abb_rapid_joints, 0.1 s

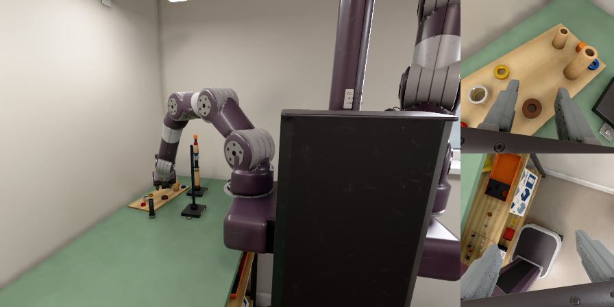R joints 27 -12 8 144 39 43 95, 286 -193 288, 24 36 -90, 51 -84 -20, 94. L joints 58 47 34 73 135 26 25, 424 640 72, 61 40 -69, 55 -84 0, 47. Torso joints 795. Base. Camera -539 104 504, 94 21 -25, 22 -98 0
T_ROB_R: MoveAbsJ [26.7,-11.8,8.1,143.9,39.0,43.4,94.6], vmax, fine, tool0;
T_ROB_R: g_MoveTo 94.0;
T_ROB_L: MoveAbsJ [57.8,47.4,33.9,73.2,135.1,25.5,24.6], vmax, fine, tool0;
T_ROB_L: g_MoveTo 46.9;
Set_torso [795.2];
Set_base [0.0,0.0,0.0];

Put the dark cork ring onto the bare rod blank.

T_ROB_R: MoveAbsJ [26.6,-11.9,8.1,143.9,38.9,43.4,94.8], vmax, fine, tool0;
T_ROB_L: MoveAbsJ [57.8,48.2,34.2,72.5,135.6,25.8,24.1], vmax, fine, tool0;
Set_base [0.0,0.1,0.0];
